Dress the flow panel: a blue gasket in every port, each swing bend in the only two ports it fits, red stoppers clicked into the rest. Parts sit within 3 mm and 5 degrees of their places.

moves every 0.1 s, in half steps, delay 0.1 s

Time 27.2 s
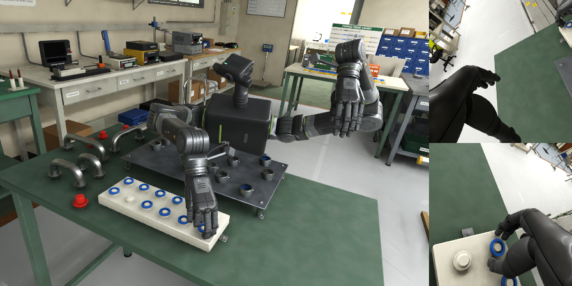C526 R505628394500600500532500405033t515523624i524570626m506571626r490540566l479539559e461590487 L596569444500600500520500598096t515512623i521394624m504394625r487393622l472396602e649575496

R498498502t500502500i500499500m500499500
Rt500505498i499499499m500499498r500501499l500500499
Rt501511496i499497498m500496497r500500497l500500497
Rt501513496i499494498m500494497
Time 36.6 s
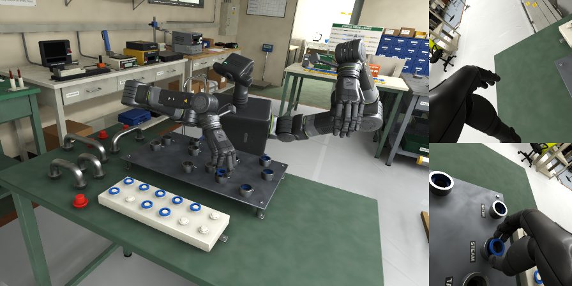C526 R517617449500600501557501418031t515524625i524569625m507570626r490543556l478542551e434576507 L596569444500600500520500598096t515512623i521394624m504394625r487393622l472396602e649575496

R496484501m500506500
R493480493r500498507l501498506
R487484480l500499504
R472496456r500500503l500500503e503510491
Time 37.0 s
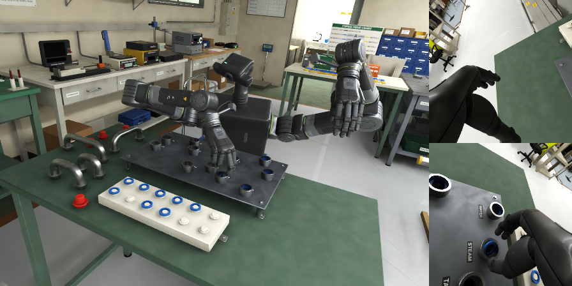C526 R516614447500600500557500418043t515518625i524575625m507576626r490541562l478540556e435576507 L596569444500600500520500598096t515512623i521394624m504394625r487393622l472396602e649575496

R459510434r500500502l500500502e502522486
R452518421498502498500r500500502e503528481
R450524417e506532477
R450526417498502500500r500500502l501500501e514530473
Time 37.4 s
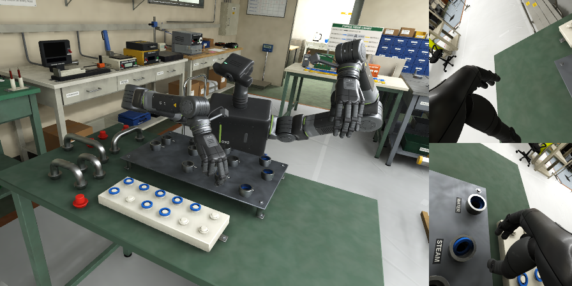C526 R507617432501600500557500418044t515517625i524575625m507576626r490541565l478540558e435581503 L596569444500600500520500598096t515512623i521394624m504394625r487393622l472396602e649575496

R452530421
R458534432
R467534447l500499501
R479532469498502500500
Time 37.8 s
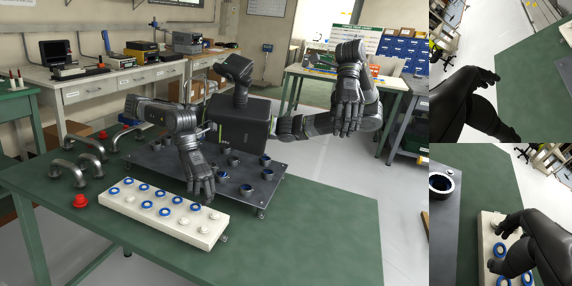C526 R499624417500600500556500417044t515517625i524575625m507576626r490541566l479540559e438588498 L596569444500600500520500598096t515512623i521394624m504394625r487393622l472396602e649575496

R492528487
R498516498
hold
hold
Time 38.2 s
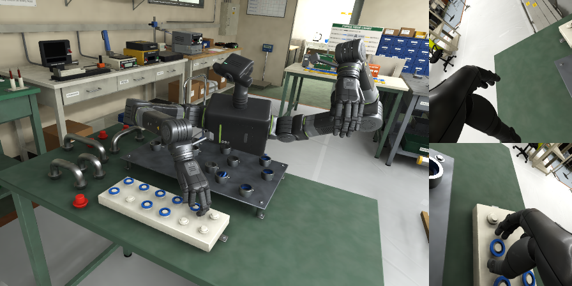C526 R498628415500600500556500417044t515517625i524575625m507576626r490541566l479539560e438590498 L596569444500600500520500598096t515512623i521394624m504394625r487393622l472396602e649575496

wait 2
R501482508t501504499i499499500m500498499
R507466515500504500500t501509499i499496500m500496499r500500498l500500498
R521454539500516500500t500504500i500499500m500498500r500499500l501500500e497460519
R535454563500528500500t500499500e497442529
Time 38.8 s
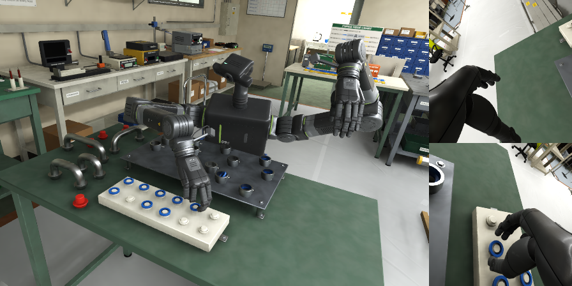C526 R500624418500600500552500415035t515523624i523573625m507573625r490540565l479539559e438586499 L596569444500600500520500598096t515512623i521394624m504394625r487393622l472396602e649575496

R544458580500536500500l500500501
R546462584500538500500t500497500
R544470580500536498500
R540474572502534498500
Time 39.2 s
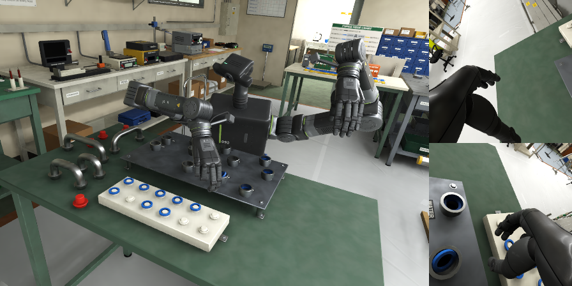C526 R509616434500600499530499405039t515520624i524574625m507574625r490540566l479539559e438574505 L596569444500600500520500598096t515512623i521394624m504394625r487393622l472396602e649575496

R538476569502532500500e527448518
R537476565502530500500e531448517
R529480554500524500500
R518486538500516500500
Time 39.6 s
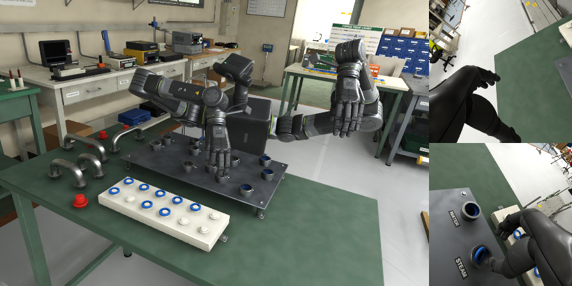C526 R516612446500600499510499400039t515520624i524574625m507574625r490540566l479539559e443564509 L596569444500600500520500598096t515512623i521394624m504394625r487393622l472396602e649575496

R509492519
hold
hold
hold
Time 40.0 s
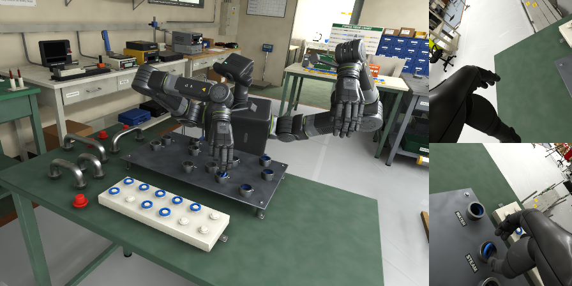C526 R518611448500600500507500400039t515520624i524574625m507574625r490540566l479539559e444563509 L596569444500600500520500598096t515512623i521394624m504394625r487393622l472396602e649575496

hold
Rt504502501i500504500m500501500
Rt529516498i501520500m500513503r500499504l500500501
Rt549537486i502541493m499540501r498509534l500500514
Rt548556468i502557477m498561490r494550554l492523541
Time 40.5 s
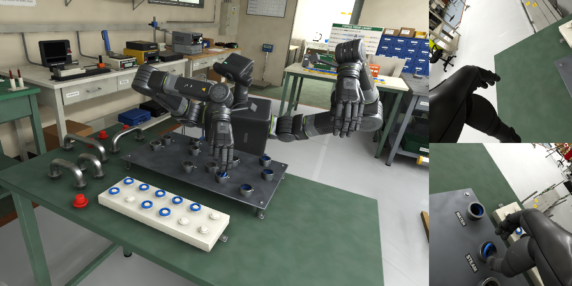C526 R518611448500600500507500400042t532527625i525586626m507581627r491539569l478539560e444563509 L596569444500600500520500598096t515512623i521394624m504394625r487393622l472396602e649575496

Rt521564456i502547474m498562476r492595534l481566537
Rt493553460i500526482r494596498l479577514
Rt487530477i500509491m499517485l486559488
Rt492510492i499499502m499503496l497519490
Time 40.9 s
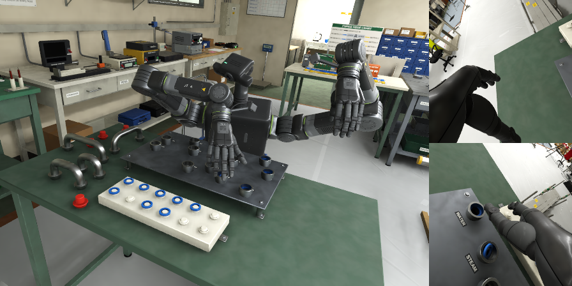C526 R518611448500600500507500400033t565597578i526640601m505649607r483633608l460605599e444563509 L596569444500600500520500598096t515512623i521394624m504394625r487393622l472396602e649575496

Rt498494506i494478518m499478515r500496503l500505496
Rt494478513i490445528m499431519r502455521l502485509
Rt483465513i492421522m501401487r505411504l511444507
Rt470456502i497430507m502419458r507410466l517425479
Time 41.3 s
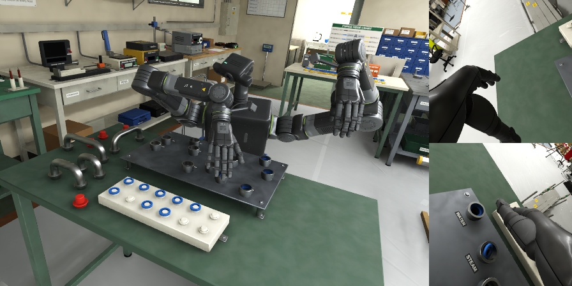C526 R518611448500600500507500400000t556589585i518605624m503605625r483616616l460608597e444563509 L596569444500600500520500598096t515512623i521394624m504394625r487393622l472396602e649575496

Rt469461494m502461455r506444447l515442463
Rt480477494l509478463
Rt491490497i500495498m501498493l504497482
Rt497498498i500497499m500499495r500500496l501500492
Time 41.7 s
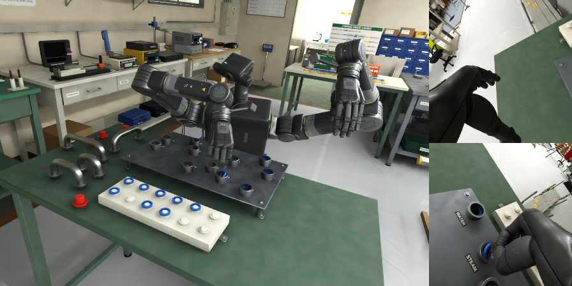C526 R518611448500600500507500400000t524546584i517551625m506544579r490540568l477539565e444563509 L596569444500600500520500598096t515512623i521394624m504394625r487393622l472396602e649575496

R496502503t498499499m500500496
R494510503t498498497i500499500r500500499
R492518503
R494520503t499499498
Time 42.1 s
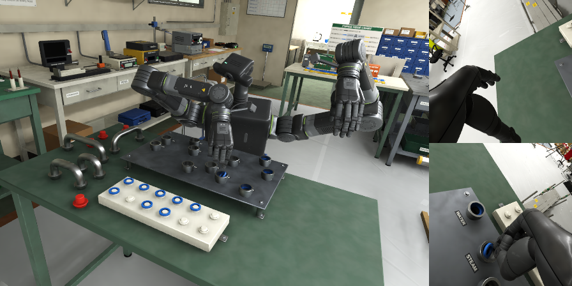C526 R517613448500600500507500400000t522545581i517548625m506544574r490540566l478539559e444564509 L596569444500600500520500598096t515512623i521394624m504394625r487393622l472396602e649575496

R498516502
R502508502
R504504501
R506502501
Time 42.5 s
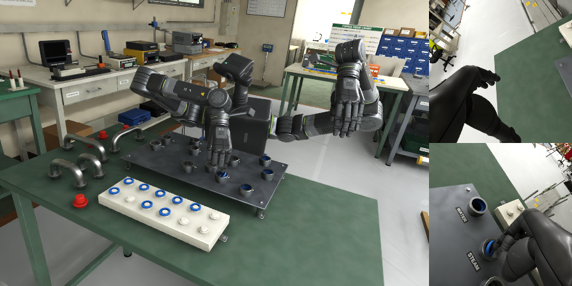C526 R517616448500600500507500400000t521544580i517548624m506544574r490540566l478539559e444565508 L596569444500600500520500598096t515512623i521394624m504394625r487393622l472396602e649575496

R506502501
R504502501
R502504502
R498504502
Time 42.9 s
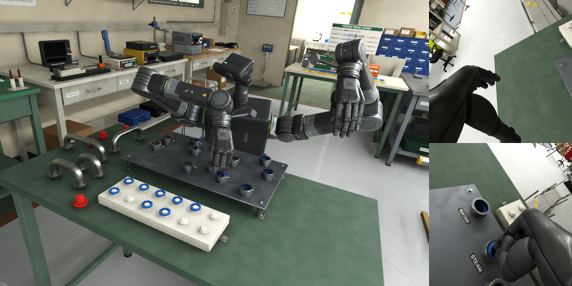C526 R519617448500600500507500400000t521544580i517547624m506544574r490540566l478539559e445565507 L596569444500600500520500598096t515512623i521394624m504394625r487393622l472396602e649575496

R492502503i500501500
R490504504
R490506504
R490508504
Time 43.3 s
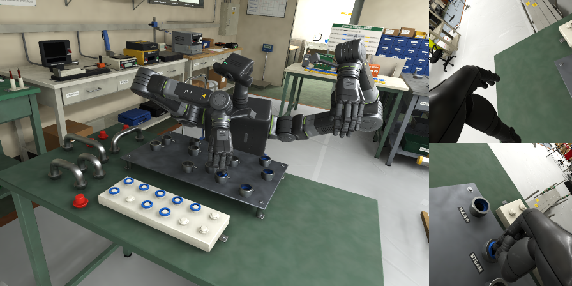C526 R518618448500600500507500400000t521544580i518546624m506544574r490540566l478539559e443566507 L596569444500600500520500598096t515512623i521394624m504394625r487393622l472396602e649575496

R492510503i500502501
R494514503
R496516503
R496514503e498504498
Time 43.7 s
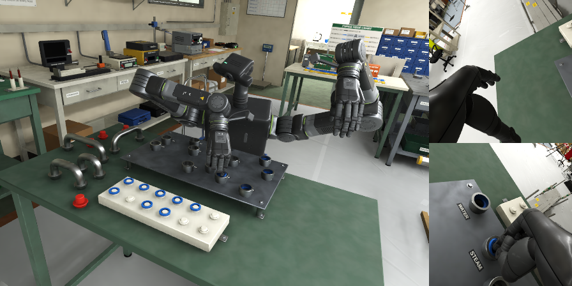C526 R517620448500600500507500400000t521544580i518547624m506544574r490540566l478539559e442567507 L596569444500600500520500598096t515512623i521394624m504394625r487393622l472396602e649575496

R496508503
R494502503i499501500
R492498503
R492494503
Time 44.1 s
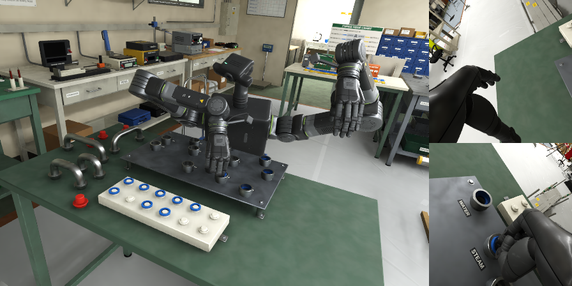C526 R516622448500600500507500400000t521544580i517547624m506544574r490540566l478539559e442567507 L596569444500600500520500598096t515512623i521394624m504394625r487393622l472396602e649575496

R492490503
R494488503i500502501
R498488502
R504484501
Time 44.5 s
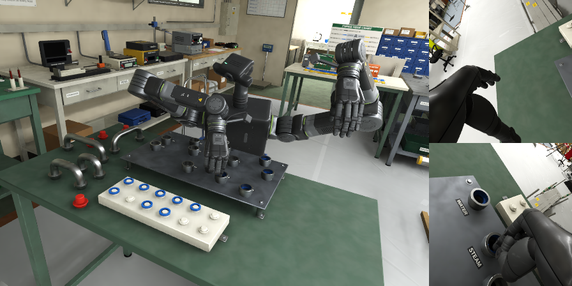C526 R515621448500600500507500400000t521544580i517547624m506544574r490540566l478539559e441567508 L596569444500600500520500598096t515512623i521394624m504394625r487393622l472396602e649575496

R506474501
R504460501
R502448502e510480511
R501444504e510478513
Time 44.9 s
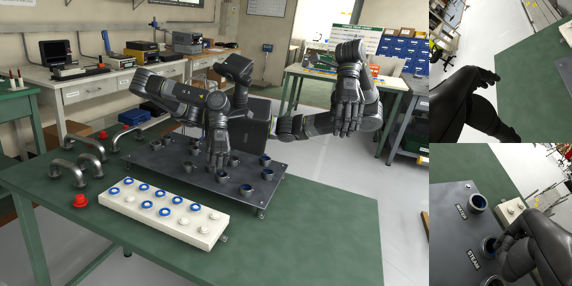C526 R516615448500600500507500400000t521544580i518548625m506544574r490540566l478539559e443564509 L596569444500600500520500598096t515512623i521394624m504394625r487393622l472396602e649575496

R499454504
hold
R498492502
hold
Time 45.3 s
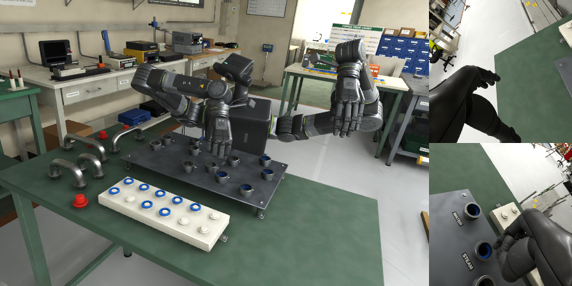C526 R516608449500600500507500400000t521544580i518548625m506544574r490540566l478539559e444562511 L596569444500600500520500598096t515512623i521394624m504394625r487393622l472396602e649575496

hold
R498498502
Rt500500508i499509502m500500504
Rt498492529i500528504m499504522
Rt495468543i501544503m499527544
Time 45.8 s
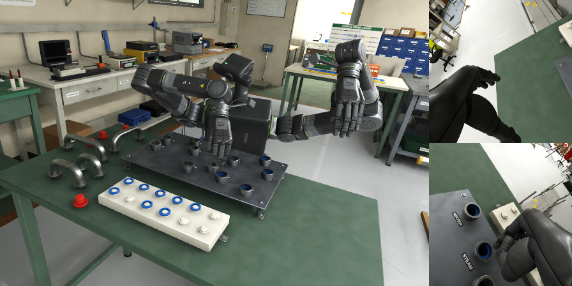C526 R516608448500600500507500400000t521544590i517557627m506543581r490540566l478539559e444562510 L596569444500600500520500598096t515512623i521394624m504394625r487393622l472396602e649575496

Rt495449534i504547498m500552545l501500500
Rt496454516i504531496m501556528
Rt498470501i503516496m501536508
Ri504506498m501518500
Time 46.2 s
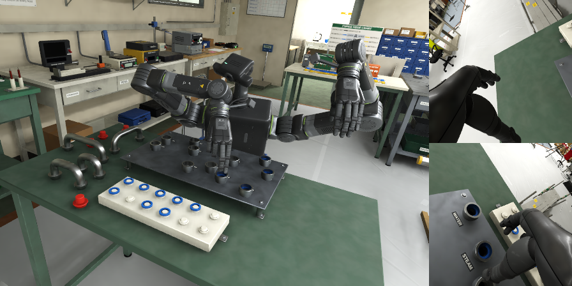C526 R516608448500600500507500400094t515492624i521604625m506600626r490540566l478539559e444562510 L596569444500600500520500598096t515512623i521394624m504394625r487393622l472396602e649575496

hold
hold
B500502492
Ri500503499 B500506477
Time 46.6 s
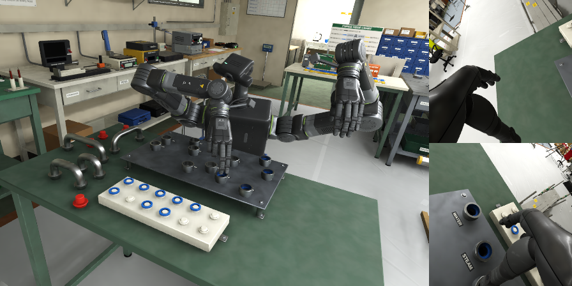C526 R515608449500600500506500400096t515488623i524603625m506606626r490540566l478539559e443562511 L595569443500600500520500598096t515512623i521394624m504394625r487393622l472396602e649575495

B500510459
B501512446
B501514440
B501514443
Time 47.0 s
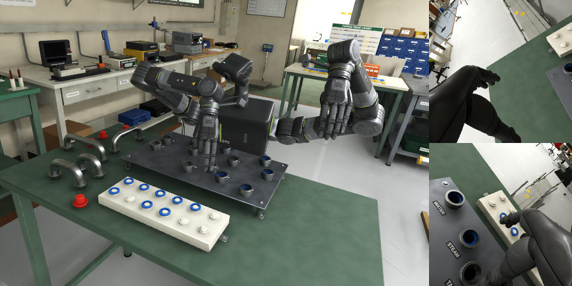C526 R502608452500600500491500400096t515488623i524605625m506606626r490540566l478539559e440562525 L579569435500600500535500594096t515512623i521394624m504394625r487393622l472396602e640575479

B501512451
B501508465
B500504483
hold
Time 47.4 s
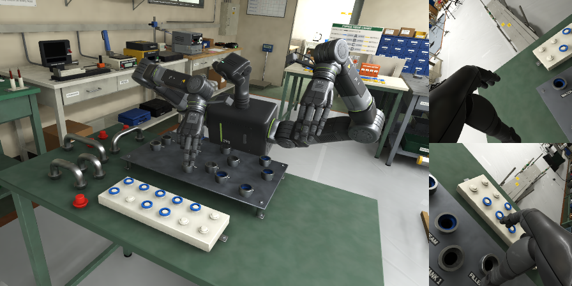C526 R492608456500600500480500402096t515488623i524605625m506606626r490540566l478539559e438562536 L567569431500600500545500589096t515512623i521394624m504394625r487393622l472396602e633575467

hold
hold
hold
R502496488500498500500t500506502i500498501m500498500
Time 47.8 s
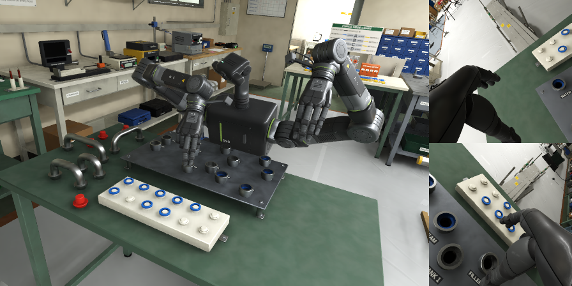C526 R492608457500600500481500402096t515488623i524605625m506606626r490540566l478539559e439562536 L568569431500600500545500589096t515512623i521394624m504394625r487393622l472396602e633575468

R504496473500496500500t500511502i500492501m500493500
R507510446500492500500t500515501i500488501m500488500
R512526423500486500500i500489500m500489500
R513540407500482500500t500508499i500490499m500489499
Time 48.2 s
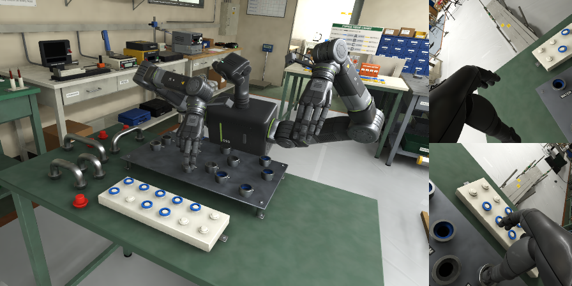C526 R494610446500600500486500401077t515502625i523593626m506596626r490540566l478539559e442566528 L568569431500600500545500589096t515512623i521394624m504394625r487393622l472396602e633575468

R514544402498482500500t500509500i500490500m500488500e534544434
R513546405498482500500t500513500i500489500m500488500e538544437 L499496504
R513546407498482498500t500511500i500489500m500488500e540552437
R512546415498484498500t500505500i500498500m500498500e543552440
